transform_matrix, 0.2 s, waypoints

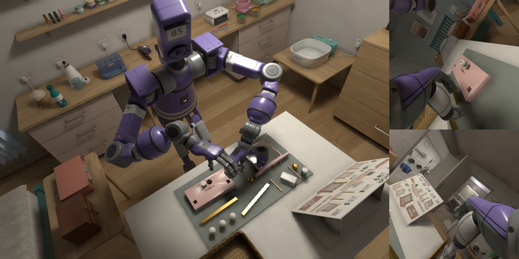R 565 -133 339, 51 7 -86, 76 43 49, 96, tips 15 -12 123, 21 106 124, 4 106 125, -13 107 122. L 505 -25 103, 37 -13 -92, 13 99 -9, 45, tips 15 -17 124, 24 -77 126, 7 -77 125, -10 -40 66. Base. Camera 935 -371 1087, -60 26 -75, 55 82 -15
right matrix: -0.402 0.758 0.513 0.565 0.899 0.432 0.067 -0.133 -0.171 0.488 -0.856 0.339; gripper: 0.096; thumb: 0.015 -0.012 0.123; index: 0.021 0.106 0.124; middle: 0.004 0.106 0.125; ring: -0.013 0.107 0.122
left matrix: -0.921 0.127 0.369 0.505 0.085 0.988 -0.127 -0.025 -0.381 -0.086 -0.921 0.103; gripper: 0.045; thumb: 0.015 -0.017 0.124; index: 0.024 -0.077 0.126; middle: 0.007 -0.077 0.125; ring: -0.010 -0.040 0.066
base: 0.000 0.000 0.000

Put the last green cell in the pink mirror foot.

right matrix: -0.402 0.759 0.512 0.565 0.900 0.432 0.066 -0.134 -0.171 0.487 -0.856 0.338
left matrix: -0.920 0.067 0.387 0.530 0.034 0.995 -0.092 0.022 -0.391 -0.072 -0.918 0.102; middle: 0.006 -0.078 0.125
